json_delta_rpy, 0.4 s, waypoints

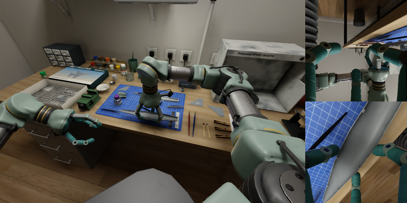R 475 -251 49, 0 -1 -100, -71 70 0, 61, tips 0 -39 143, 33 19 143, -34 19 144. L 489 -8 85, -40 -75 -53, 89 -17 -42, 58, tips 0 37 146, 32 -19 147, -32 -19 147. Camera 100 -44 495, 67 -39 -64, -50 -87 0

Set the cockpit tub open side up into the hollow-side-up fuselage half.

{"right": {"position": {"x": -27.1, "y": 41.8, "z": -21.3}, "rotation": {"roll": 0.3, "pitch": 0.3, "yaw": 0.6}, "grip": 0.41, "thumb": {"thumb_x": 0.0, "thumb_y": 1.8, "thumb_z": 0.1}, "index": {"index_x": -0.9, "index_y": -0.9, "index_z": -0.3}, "middle": {"middle_x": 1.2, "middle_y": -1.0, "middle_z": -0.2}}, "left": {"position": {"x": 0.2, "y": -0.3, "z": -0.1}, "rotation": {"roll": -0.1, "pitch": 0.2, "yaw": -0.4}, "thumb": {"thumb_x": 0.0, "thumb_y": 0.2, "thumb_z": 0.0}, "index": {"index_x": 0.3, "index_y": -0.2, "index_z": 0.1}, "middle": {"middle_x": -0.3, "middle_y": -0.2, "middle_z": 0.1}}}
